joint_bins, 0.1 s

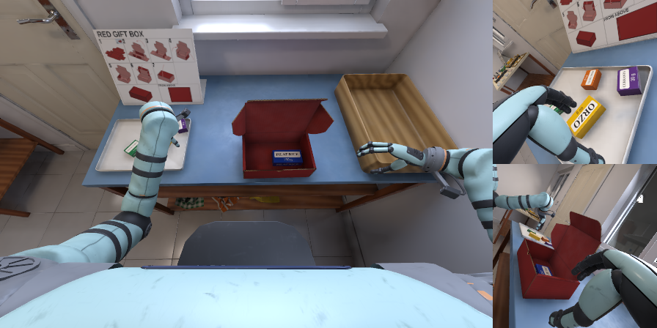R joints -12 57 18 104 147 -81 -36, 350 -363 904, 6 54 -84, 58 67 47, 59, tips 13 3 104, 18 75 105, 4 76 105. L joints 24 16 -8 116 46 -153 132, 466 283 854, 7 -4 -100, -46 -89 1, 75, tips 13 5 104, 18 -83 105, 3 -83 106. Torso joints 237. Base. Head 0 56. Camera 128 -1 1341, 44 0 -90, 0 -100 0

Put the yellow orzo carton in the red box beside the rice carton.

128 128 128 128 128 128 128 187 128 128 128 128 128 128 128 128 128 130 134 130 118 126 136 130 237 128 128 128 128 128 128 128 128 128 128 128 128 128 128 128
